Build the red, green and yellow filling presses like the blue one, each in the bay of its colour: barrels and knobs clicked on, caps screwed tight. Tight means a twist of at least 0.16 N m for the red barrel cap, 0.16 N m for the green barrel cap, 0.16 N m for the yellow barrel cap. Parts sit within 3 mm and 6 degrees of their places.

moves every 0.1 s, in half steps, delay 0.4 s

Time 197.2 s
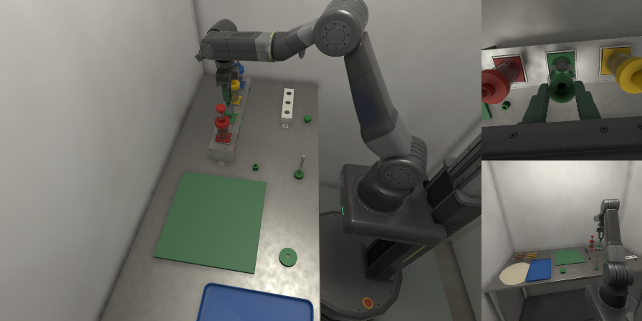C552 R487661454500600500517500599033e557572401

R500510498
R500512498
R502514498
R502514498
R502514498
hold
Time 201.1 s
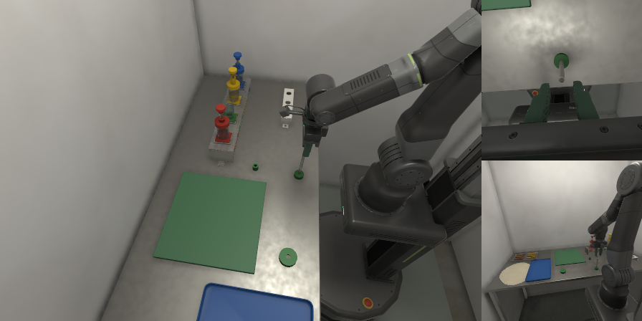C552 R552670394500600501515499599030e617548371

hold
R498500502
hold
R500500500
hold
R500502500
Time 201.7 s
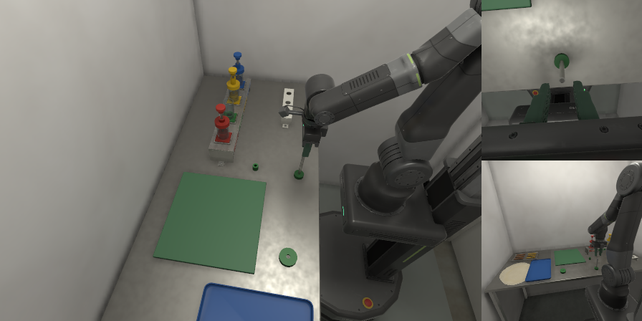C552 R552670394500600500515500599030e616548372

R500516500
R500530500
R500544500
R502550500
R500544500
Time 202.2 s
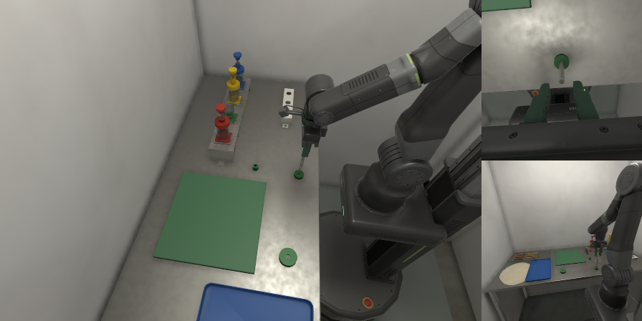C552 R552672394500600500515500599030e615548372

R500532500
R500518500
hold
hold
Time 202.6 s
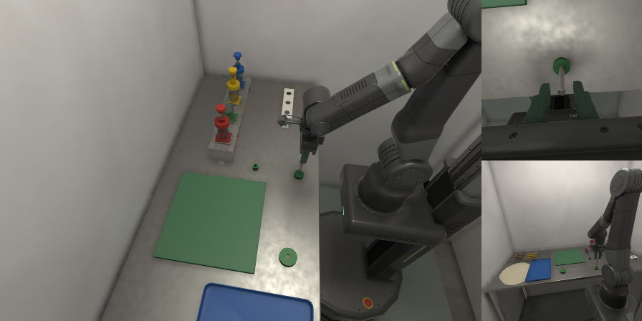C552 R552682394500600500515500599030e604549373

R502498498500500500470
hold
R500500500
hold
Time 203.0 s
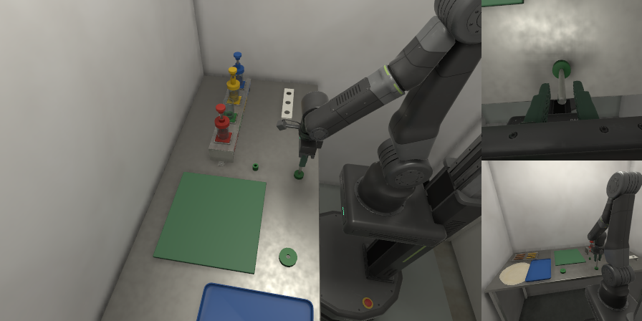C552 R552683394500600500515500599030e602549373

hold
hold
hold
hold
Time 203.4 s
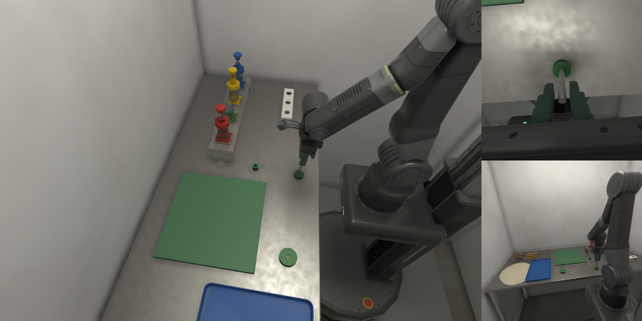C552 R552683394500600500515500599009e602549373

R502484500
R500464502
R485446514
R468434529
R446432551
R428434568
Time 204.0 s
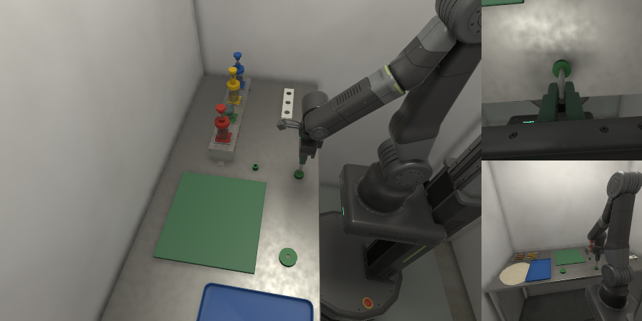C552 R552681394500600500515500599009e606549372

R417440576
R414444578
R416444578500502500500
R416444578
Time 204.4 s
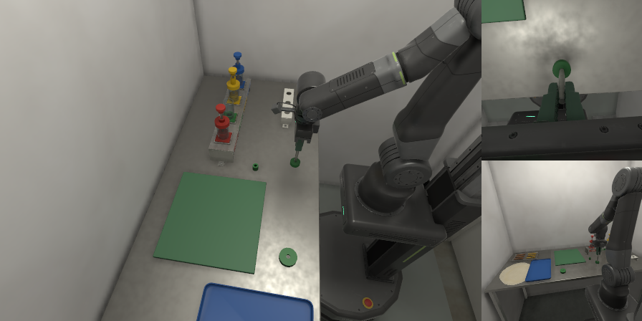C552 R543667402500600500515500599009e606549374

R416444578
R417444576
R416444578
R417448576
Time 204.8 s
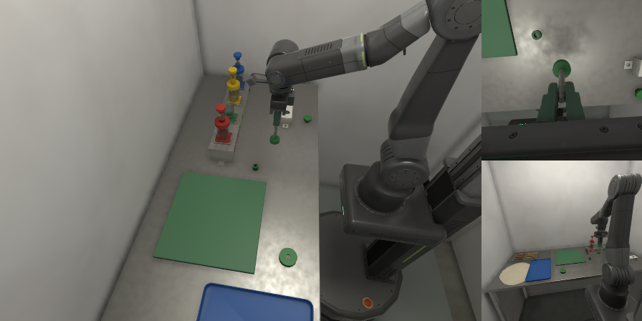C552 R522653421501600500516500599009e593551380

R424460571502502502500
R431474564
R443488555
R453500544
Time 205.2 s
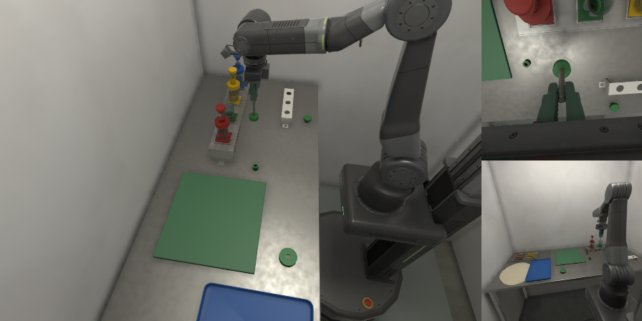C552 R506643436501600500516500599009e578557389

R466510532
R476516520
R488510508500500500500
hold
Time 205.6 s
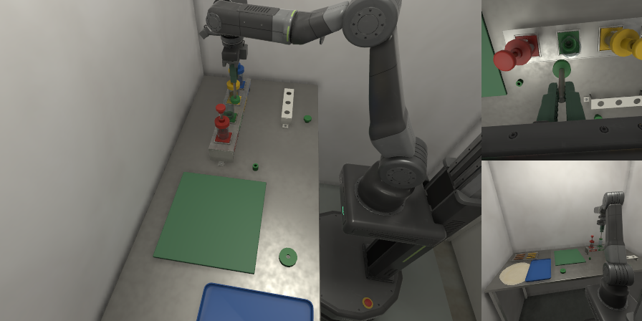C552 R492638450500600500517500599009e565565397

R502498498
hold
hold
hold
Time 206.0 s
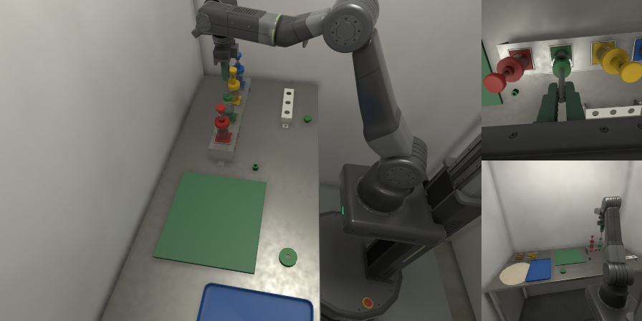C552 R487641454500600500517500599009e561569399

R503496496
hold
hold
R503498496
hold
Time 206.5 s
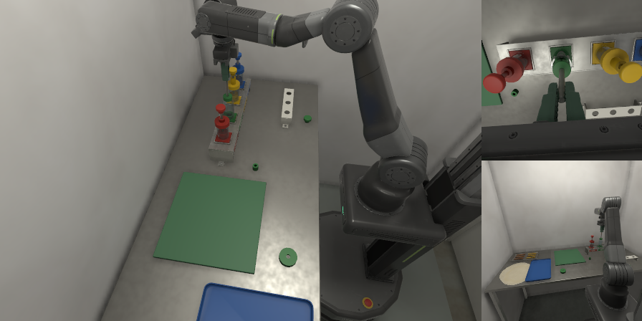C552 R487641454500600500517500599009e561569399

hold
R502502498
R502508498
R502512498
R502512498
R502514498
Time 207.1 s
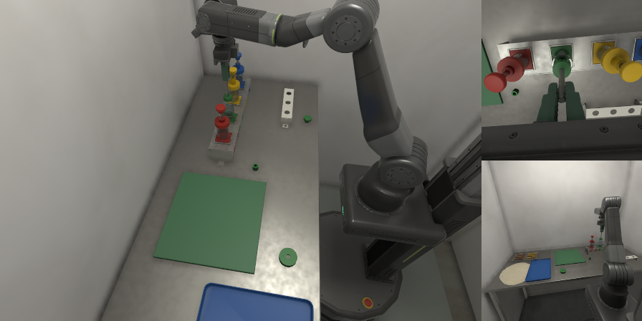C552 R487641454500600500517500599009e561568399

R502516498
R500524498
R500534498
R502544498
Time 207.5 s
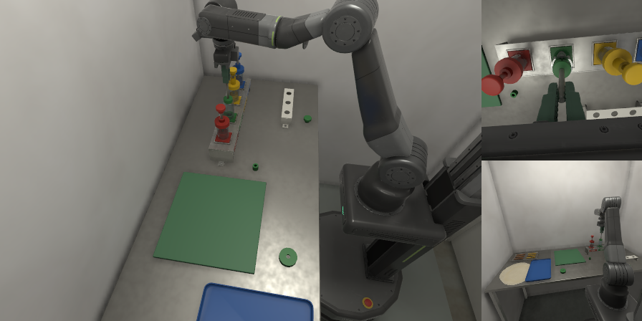C552 R487644454500600500517500599009e561569399

R502548498
R502542498
R502530498
R502514498
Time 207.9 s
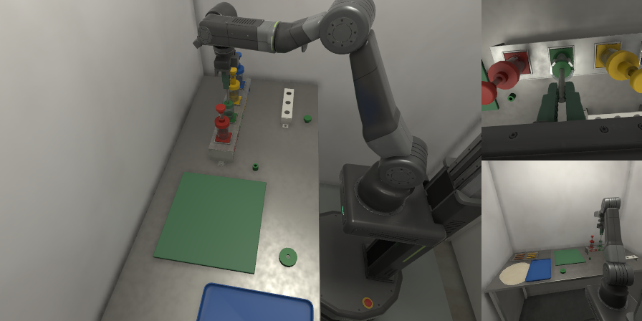C552 R487652454500600500517500599009e559570400

hold
hold
R503498496500500500517
hold
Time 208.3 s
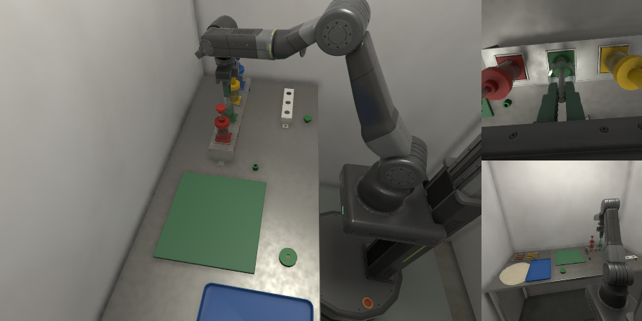C552 R487659454500600500517500599009e558571401

hold
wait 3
R500496500
R500482500
R502464498
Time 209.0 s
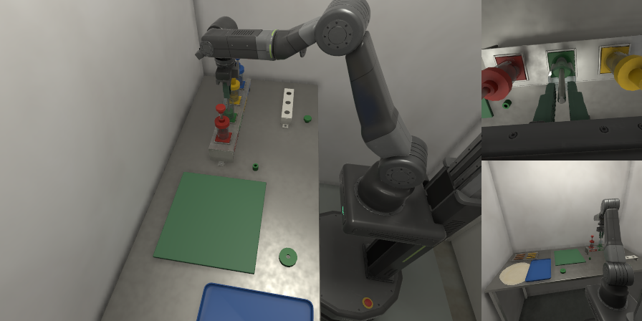C552 R487659454500600500517500599026e558571401

R503442494
R506432489500500500540
R512442468500498500540
R520458447500496500540
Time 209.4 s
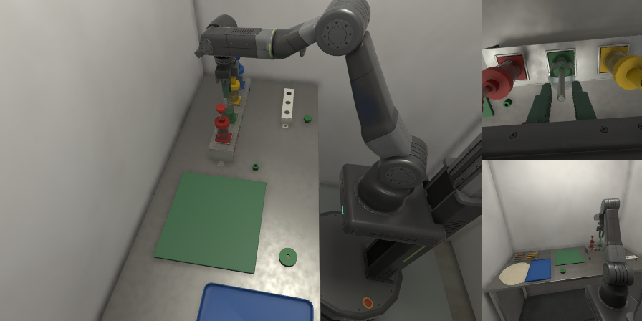C552 R487655454500600500517500599026e559571400

R524476435500494500540
R525490433500492500520
R527502422500488500500
R532512406500484500500
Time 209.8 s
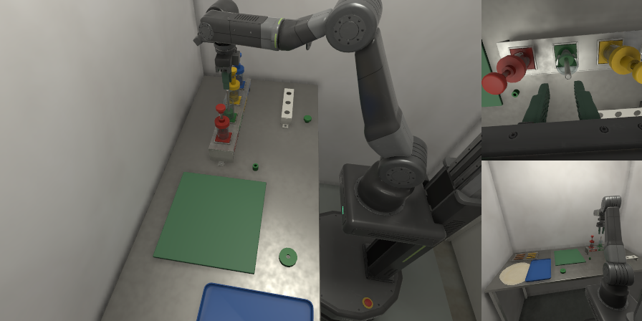C552 R489644447500600500515500599054e564566396

R538526393500482500500
R541538388500478500500
R542546386500476500500
R541550388498476500500
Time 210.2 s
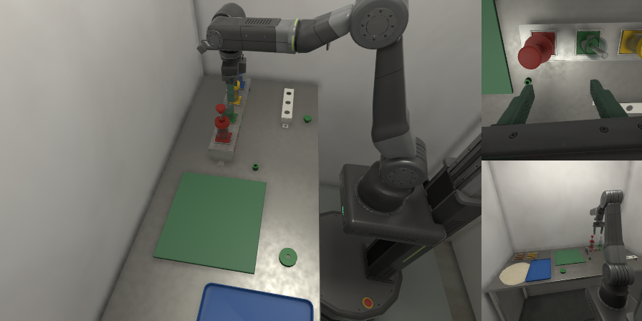C552 R496645428500600500505500600074e573559387

R539550389498474500500
R539550389500474500500
R541550388500474500500
R541550388498472500500
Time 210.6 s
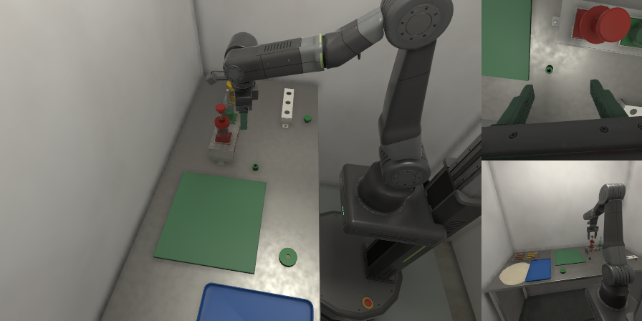C552 R504654406500600500489500599074e582554377

R539550389498472500500
R539550389498472500500
R539550389498474500500
R539552389498476500500
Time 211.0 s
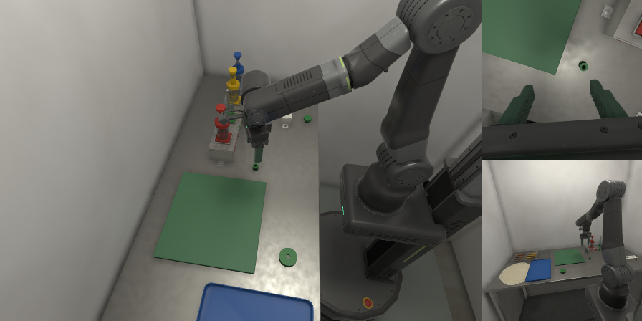C552 R512665382500600501469499595074e587553370

R539552389498476500500
R539552389498478502500
R539550389498480502500
R539550389500482500500
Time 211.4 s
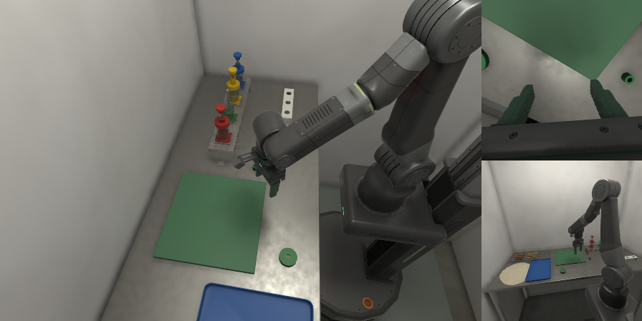C552 R520676358500600500451500587074e587553361

R535548399500484500500
R528542414498488500500
R520530439
R514522460498498500500
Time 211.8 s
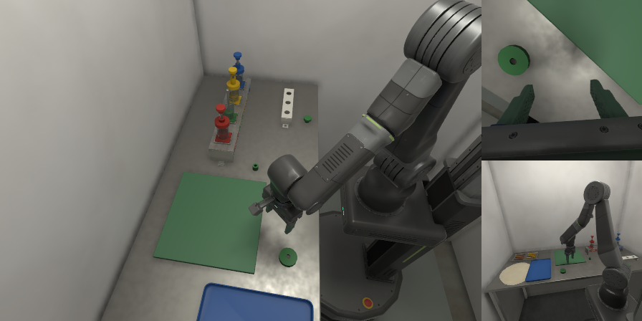C552 R529688334500600501438499579074e584556349

R508512481
hold
R500498502
hold
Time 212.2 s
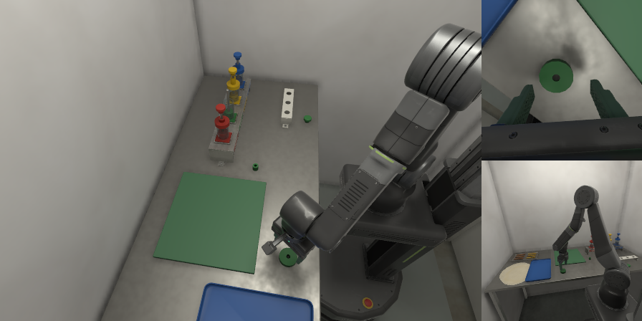C552 R534695318500600501434499575074e582560339

hold
hold
R501500504
R501500506
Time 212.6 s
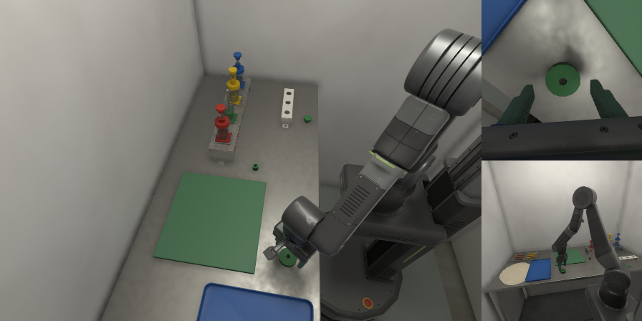C552 R534696318500600500434500575074e581560339

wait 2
R500498502
hold
R502508502
R502526502
R500538500
R500540500
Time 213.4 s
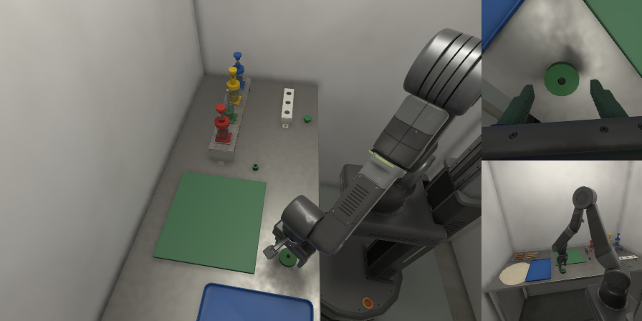C552 R534696319500600500434500575074e581560339

R502532502
hold
hold
R502498502500500500460
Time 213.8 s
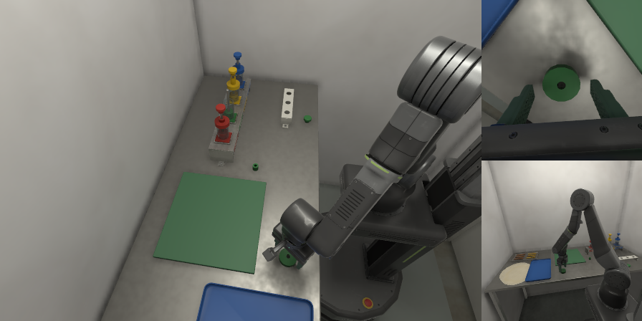C552 R534702319500600500434500575074e576563335

R502500500500500500460
R500500500500500500460
hold
hold
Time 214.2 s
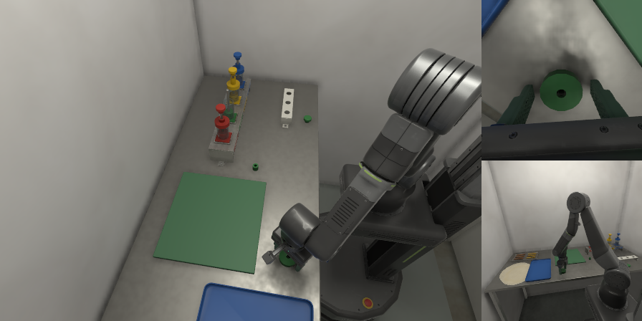C552 R534705319500600500434500575074e575564334

R502498502500500500460
R502498502500500500490
R502498502498500500490
R502500502498500500490
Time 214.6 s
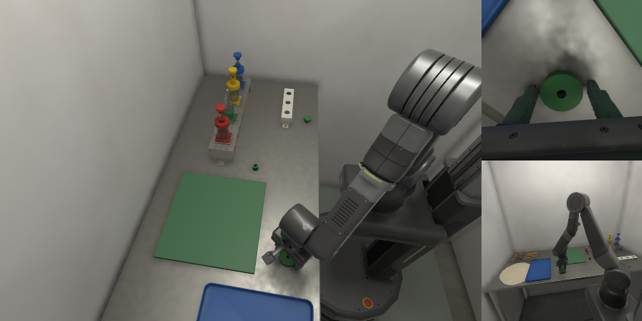C552 R534705319500600500434500575053e575565333

hold
hold
hold
hold
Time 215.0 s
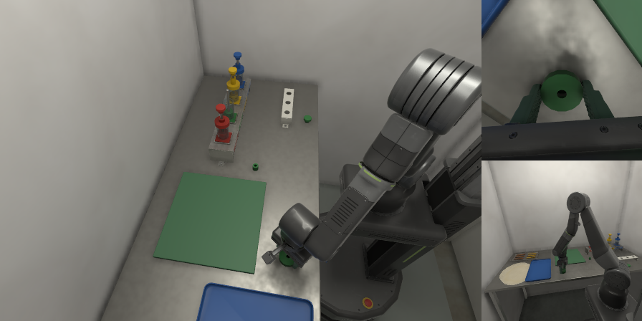C552 R534705319500600500434501575052e575564334

hold
R502482500
R499464504
R494444519500498502500
R488434543500496500500
R479430571500486500500
R468434596500476500500
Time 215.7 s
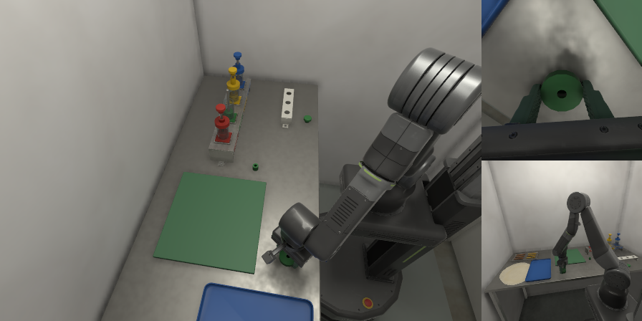C552 R534702319500600500434500575052e577562336

R464438607502470500500
R463440611502464500500
R463442613502458500500
R461444613502456500500
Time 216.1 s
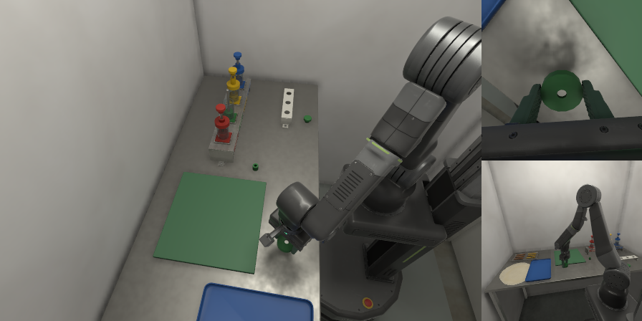C552 R530689330500600499428501570052e584556350

R461444613502452500500
R463442611502450500500
R463442611502448500500
R463444613502446500500
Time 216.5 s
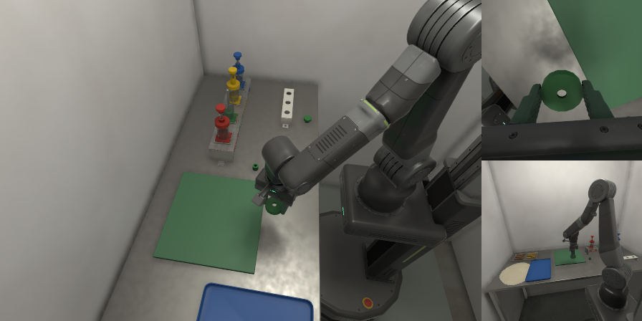C552 R522676354500600499412501547052e588553362

R461444613502446500500
R461444613502446500500
R461444611502446500500
R463444611500446500500
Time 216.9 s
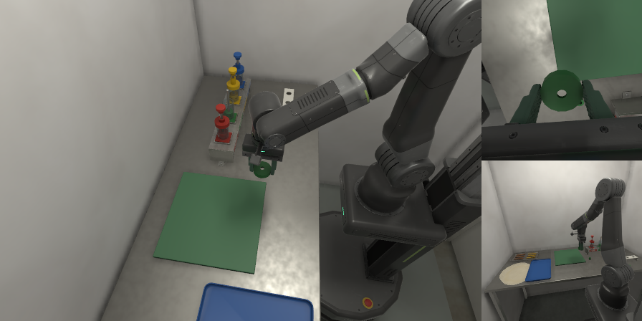C552 R513662381500600499400500506052e589552370

R463446613500448500500
R461452613502450500500
R460466617502452500500
R462480619500454500500
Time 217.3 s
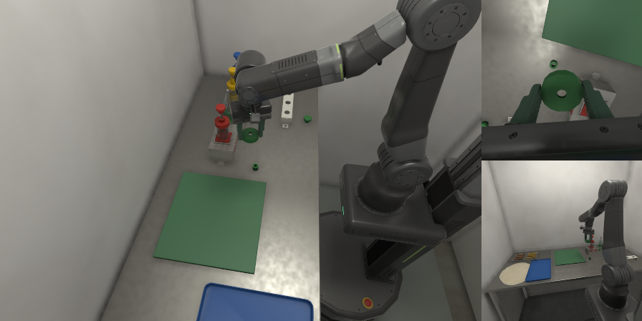C552 R505651402500600500404500471052e584554377

R461494621500458502500
R462506617502464502500
R468520598502474500500
R476530573502486500500
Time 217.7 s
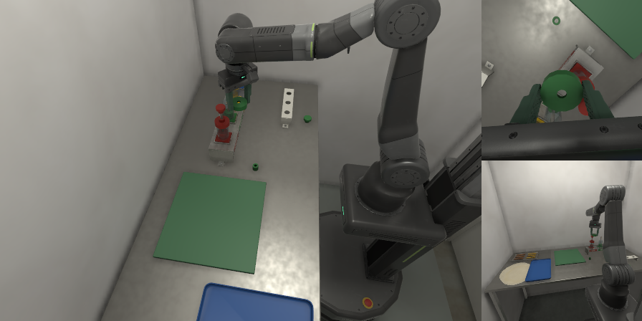C552 R496642427501600500421500438052e573559387

R487536538502494500500
R496534511
R500520498
R503504496500500502500
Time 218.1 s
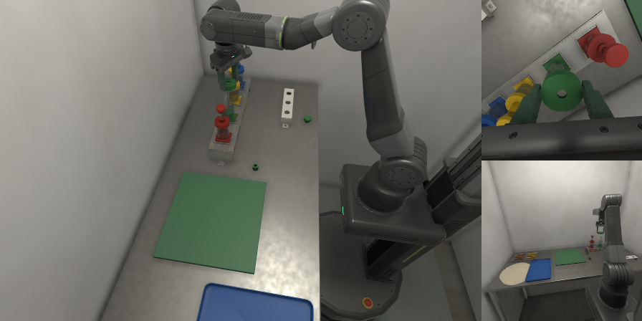C552 R488645451501600499438500422052e561568399

hold
R502498498
hold
hold
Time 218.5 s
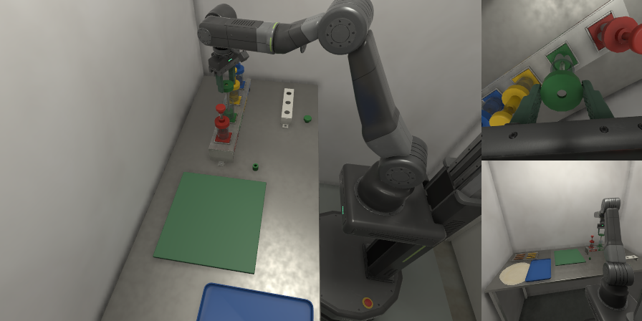C552 R487651454500600500439500421052e559570400

R503498496
R503498494
hold
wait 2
R503504496
